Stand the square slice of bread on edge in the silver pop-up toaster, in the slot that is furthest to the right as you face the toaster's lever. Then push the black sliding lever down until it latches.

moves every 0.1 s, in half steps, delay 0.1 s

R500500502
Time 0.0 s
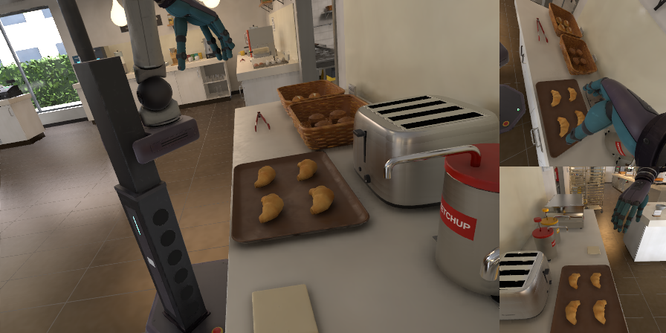C525 R475513429500600500568500574096t515488623i521606624m504606625r487607622l472604602e431456489

Rt507504501i500503499m500501500
Rt537527501i501509496m500509499r500504499
Rt558557487i503525486m500522495r499513495l497504497
Rt550582467i505530479m500539482r497528485l494509493
Rt510587453i505528478m500535479r496531480l490516486
Rt485561464i503516485r496521484l491516485
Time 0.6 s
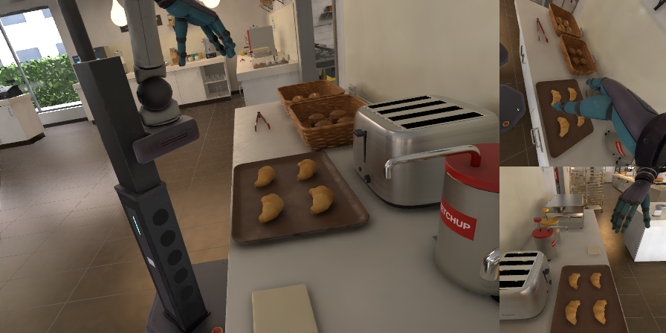C525 R475513429500600500568500574073t575540612i524627613m504630619r486621616l470606601e431456488

Rm501509492r498511489l494511489
Rt490510494i500503496l497505494
Rt492505499l498503496
R502504498500506500500l499503496
R505514490500512500500t496502500i500500499l499503497
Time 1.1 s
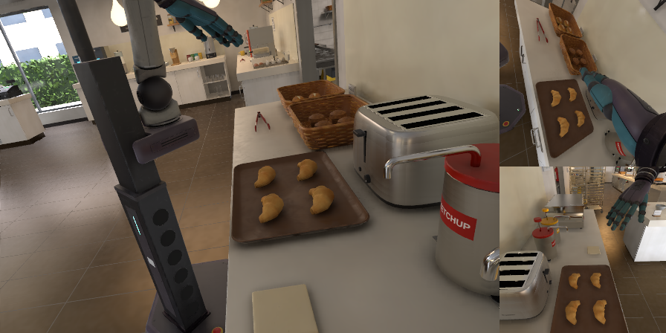C525 R475513429500600500568500574031t559602576i526641600m505653602r483645597l461621588e431456488

R509528478500524502500t499501499e516504497
R514540469498534502500i500501499l500502498e520506497
R518548465498540502500t501500499i501504495l500500499
R518552461498544502500t500500499l500499501
R518552461500546502500
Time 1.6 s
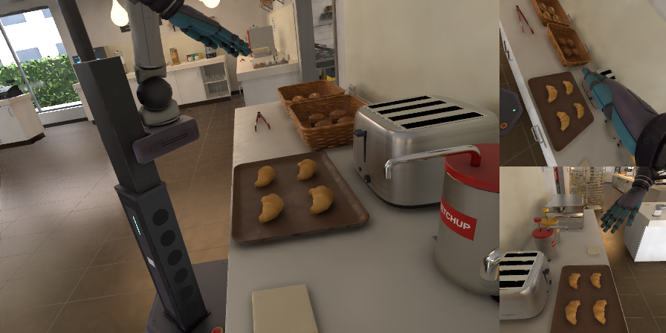C525 R478520424499600500580501559028t556604575i526640601m505653602r483645597l460624585e434457488

R518552459500546502500
R518552459498546504500l500499500
R518552459498544504500i500503496
R518552461498544502500l500502497
R518552461498546502500
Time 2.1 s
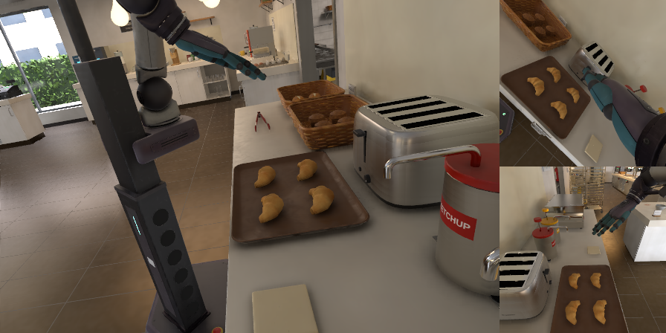C525 R482533413496600501597504524028t556604574i527641601m505653602r483645597l461619590e438459485

R520552461498546502500
R518552459498546502500l499503496
R518554459498544502500
R518554459498544504500
R520554461498546502500
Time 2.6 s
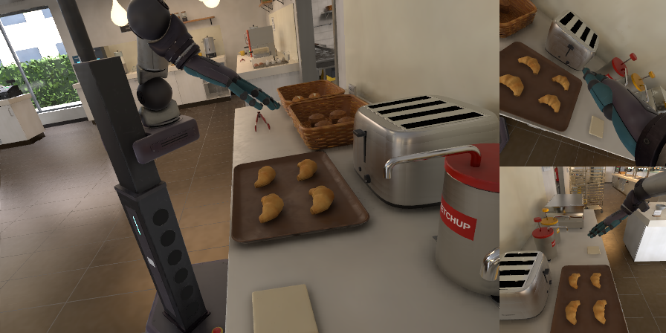C525 R486544405495600502600505493028t556604574i526641600m505653602r483645597l461620589e442462483

R520556459498546502500
R518562459498546502500
R518568457498544502500
R518576457498544500500
R520580457498546500500
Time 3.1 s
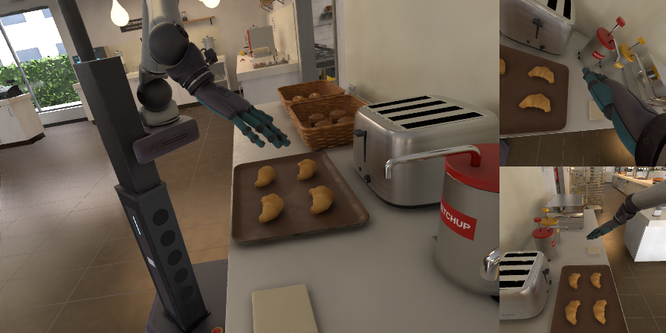C525 R491559394494600504589507456028t556604574i526641600m505653602r483645597l460620589e452468478

R519580455498546500500
R521580455498546500500
R521580455498544498500
R521582455496544498500
R520582457496546498500
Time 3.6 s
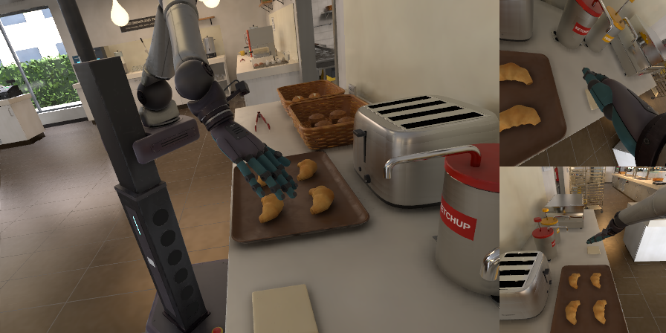C525 R496577383496600505568507427028t556604574i526641600m505653602r483645597l460620588e464479472

R520582457496546500500
R519586455496544498500
R521592455492542494500
R519596455487538487500
R518598457479534483500
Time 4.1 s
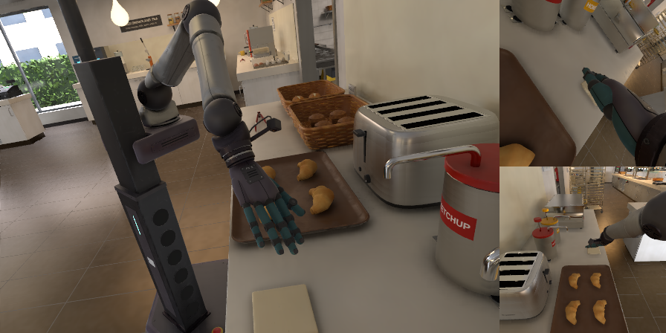C525 R500595374499600504543504410028t556604574i526641600m505653602r483645597l460621588e475494468

R514588465479528483500
R507574474481520487500
R505546484487514489500
R503520490
hold
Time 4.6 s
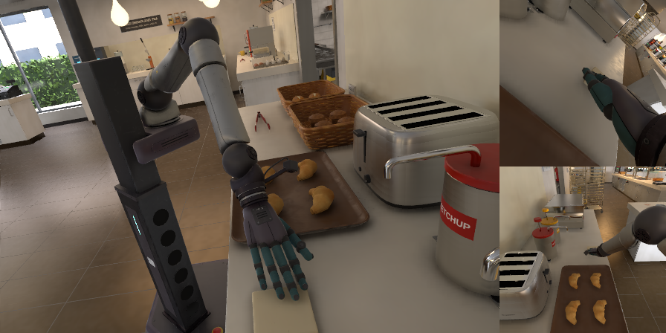C525 R503614366509599490523488403028t556604574i526641600m505653602r483645597l460621588e469502455

hold
hold
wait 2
Rl500499501
R498498504l500502497
R498496506
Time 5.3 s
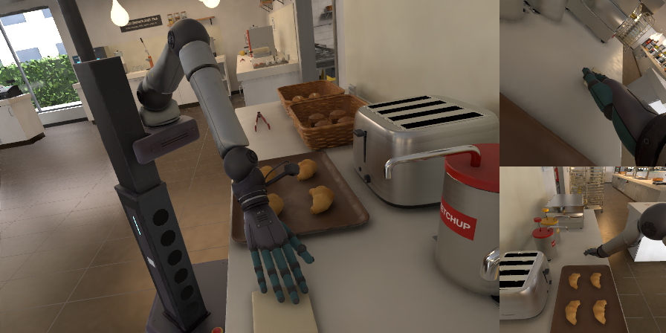C525 R504614365510599489522487403028t556604574i526641600m505653602r483645597l460620588e465502452

hold
hold
hold
R498500502
R496500500
R492502500
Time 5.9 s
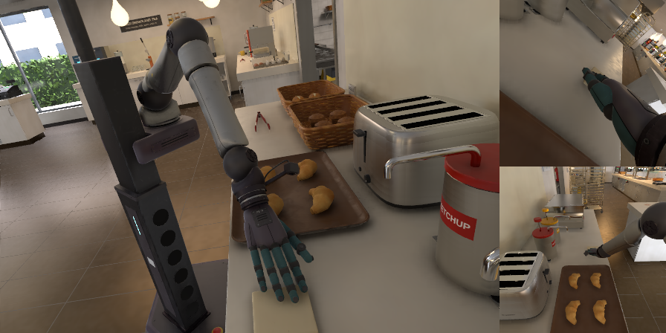C525 R504614365510599489522487403028t556604574i526641600m505653602r483645597l461621588e465501452

R490502499
R490504499
R492506500
R496510500
R498512502
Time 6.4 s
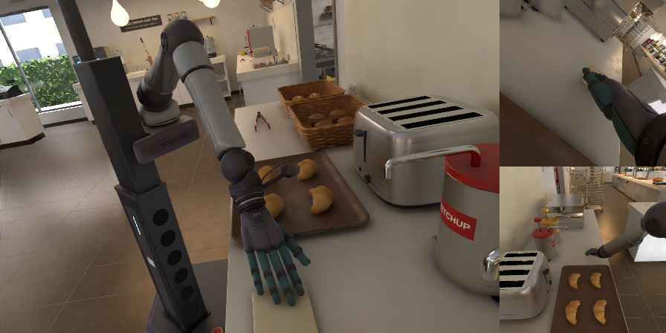C525 R502615365510599489522487403028t556604574i526641600m505653602r483645597l461621588e462502449

R498512502
R498514502
R500514502m499499500
R498496502i500501498
Ri500501497r499500501l500499501
